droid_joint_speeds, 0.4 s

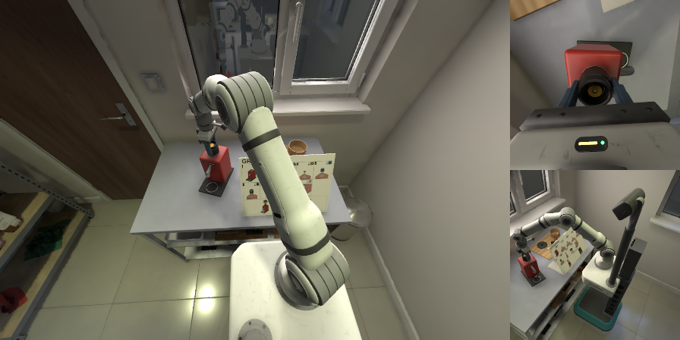R joints -31 42 81 0 57 133, 601 320 1024, 0 0 -100, -98 21 0, 59. Torso joints 576. Base. Camera -1 146 1600, 62 -3 -78, -5 -100 0

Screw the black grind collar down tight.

[0.00, -0.01, 0.01, -0.01, -0.01, 0.01, 0.37, 0.000, 0.000, 0.000, 0.000]
